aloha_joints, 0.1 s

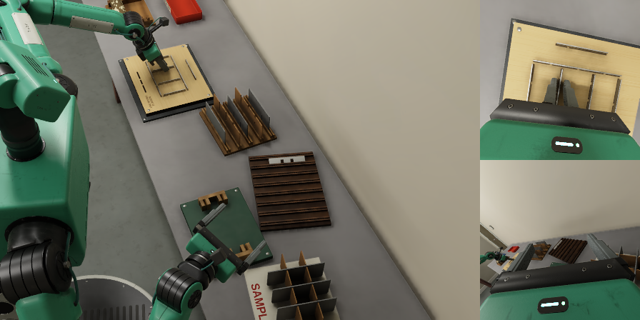R joints 17 41 -6 143 -122 51 26, 491 -153 291, 68 72 -10, 66 -67 -33, 110. L joints 75 115 -99 105 -93 41 6, 343 725 39, 41 11 -90, 25 -97 0, 14. Torso joints 580. Base. Camera 380 -934 1399, 9 66 -75, 99 -13 1
[1.301, 2.001, -1.724, 1.834, -1.616, 0.716, 0.105, 0.13, 0.295, 0.710, -0.110, 2.495, -2.125, 0.898, 0.455, 1.00, 0.580, 0.000, 0.000, 0.000]

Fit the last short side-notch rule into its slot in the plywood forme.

[1.301, 2.000, -1.723, 1.833, -1.615, 0.717, 0.104, 0.13, 0.294, 0.710, -0.110, 2.495, -2.125, 0.898, 0.455, 1.00, 0.580, 0.000, 0.000, 0.000]
